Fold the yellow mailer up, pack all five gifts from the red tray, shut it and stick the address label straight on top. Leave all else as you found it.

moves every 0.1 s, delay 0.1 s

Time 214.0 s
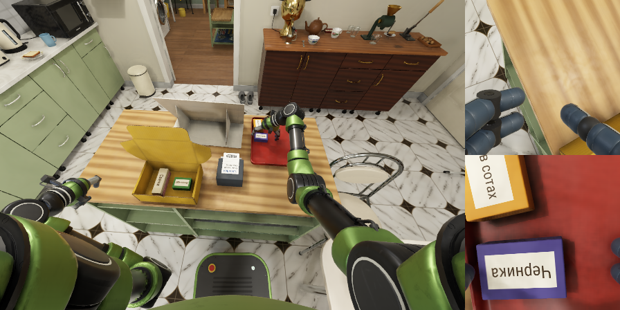C554 R540679413493597524599510489115t500433645i512565647m488565647e555632311 L367644315466585540554483582029t500524646i512477646m488477647e433658250 E500554

R501506499
hold
hold
hold
Rt500509500i500493499m500490500
Rt500513500i500489499m500487500
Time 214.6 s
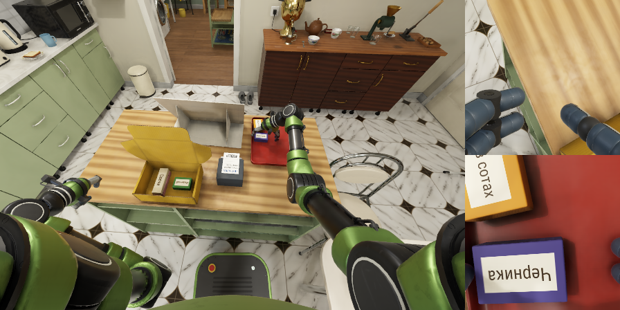C554 R540680414494597524599509489115t500433645i512565647m488565646e555632312 L367644315466585540554483582029t500524646i512477646m488477647e433658250 E500554

Rt500507501i500489500m500486501
Rt500500501i500488500m500484502
Ri500494500m500485501
Ri500495500m500491501
Rt500502501i500497500m500491501
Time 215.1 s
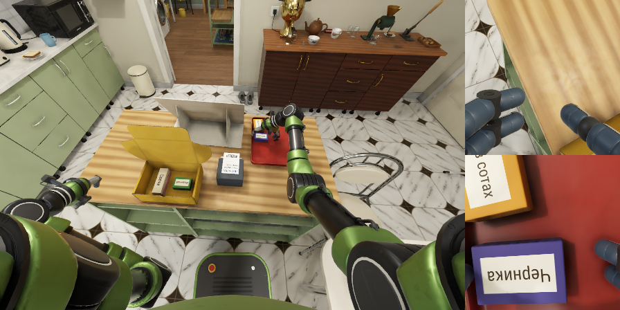C554 R540680414494597524599509489104t500433645i512550647m488558645e555632312 L367644315466585540554483582029t500524646i512477646m488477647e433658250 E500554

Rm500492501
Rt500509502i500495500m500492502
Rt500524503i500485499m500481501
Rt500539501i500475497m500471499
Rt500542500i500475496m500468498
